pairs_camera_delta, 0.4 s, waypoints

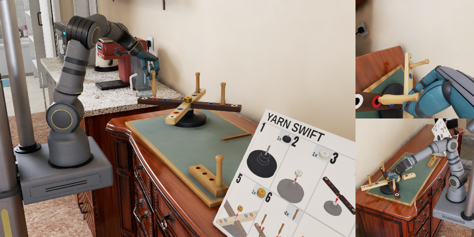R -96 -167 1627, 24 97 7, 85 -24 47, 5, tips 13 25 104, 13 48 106, 6 37 54. Base. Camera 565, -2 -94 -33

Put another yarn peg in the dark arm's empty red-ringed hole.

position x=+2 y=+4 z=+1 rotation rx=-2.6 ry=-0.5 rz=+1.7 grip=-5 thumb thumb_x=+1 thumb_y=+8 thumb_z=-2 index index_x=+1 index_y=-8 index_z=-3 middle middle_x=+0 middle_y=+0 middle_z=+0
